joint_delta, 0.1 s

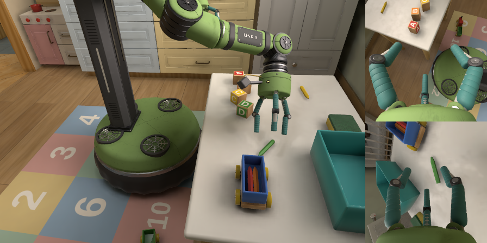R joints 48 29 -66 54 19 -93 -29, 525 -422 577, -3 -72 -70, -85 38 -36, 69. L joints 25 68 -75 140 24 -31 -138, 306 71 676, 34 -68 -64, -72 -63 28, 102. Torso joints 560. Camera 409 -967 1016, -17 77 -61, 98 17 -6

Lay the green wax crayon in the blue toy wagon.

R503507497516505490502500 L502504506510508493499500 T492
